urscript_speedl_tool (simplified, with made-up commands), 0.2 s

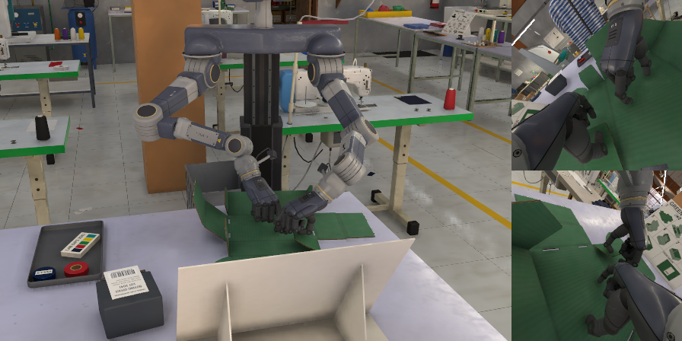R 33 719 1423, 0 100 -1, 61 -1 -79, 43, tips 10 8 119, 15 88 121, 7 43 74, -10 40 66, -21 39 60. L 99 703 1316, -15 99 -3, 96 15 23, 15, tips 17 -26 106, 17 -67 107, 6 -44 72, -10 -41 65, -21 -39 58. Base. Camera 732, 0 36 93, 100 0 0

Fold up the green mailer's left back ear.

right: speedl(in_tool([0.000, 0.000, 0.000, 0.00, 0.00, 0.00]), a=5)
right: rq_move(132)
right: set_thumb([0.007, 0.000, 0.000])
right: set_index([0.000, 0.000, 0.000])
right: set_middle([0.000, 0.000, 0.000])
right: set_ring([0.000, 0.000, 0.000])
right: set_little([0.000, 0.000, 0.000])
left: speedl(in_tool([0.003, -0.013, 0.049, 0.00, 0.00, 0.00]), a=5)
left: rq_move(217)
left: set_thumb([0.005, 0.011, 0.009])
left: set_index([0.001, -0.018, 0.009])
left: set_middle([0.000, 0.000, 0.017])
left: set_ring([0.000, 0.000, 0.014])
left: set_little([0.001, 0.003, 0.012])
set_base([0.000, 0.000, 0.00])
